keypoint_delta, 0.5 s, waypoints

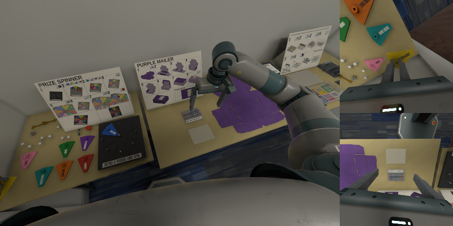R 172 498 373, 0 100 0, -99 0 -17, 128. L -738 639 58, -18 98 2, -11 0 -99, 16. Base. Camera 1517, 0 83 55, 100 0 0

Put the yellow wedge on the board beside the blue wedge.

R500500500 L638485605501500517498500486 B500500500
